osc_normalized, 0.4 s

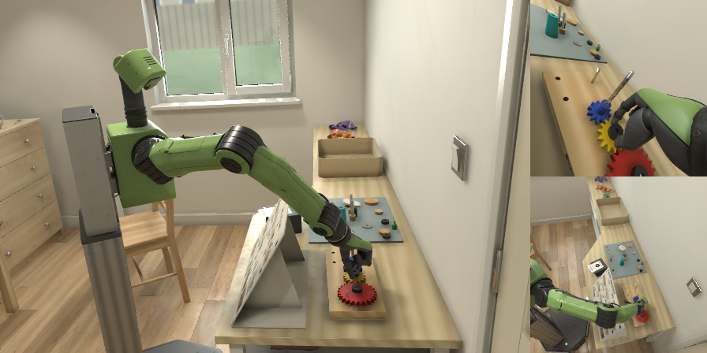R 515 -480 67, 1 1 -100, 100 10 1, 6, tips 5 33 125, 26 63 126, 6 45 70, -10 42 62. Base. Camera -104 -1413 737, 35 88 -32, 92 -39 -6

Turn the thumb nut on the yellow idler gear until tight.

[0.000, 0.000, 0.000, 0.000, 0.000, 0.000, 1.00, 0.019, 0.006, -0.011, -0.029, 0.007, -0.004, 0.000, 0.000, 0.000, 0.000, 0.000, 0.000, 0.000, 0.000, 0.000]
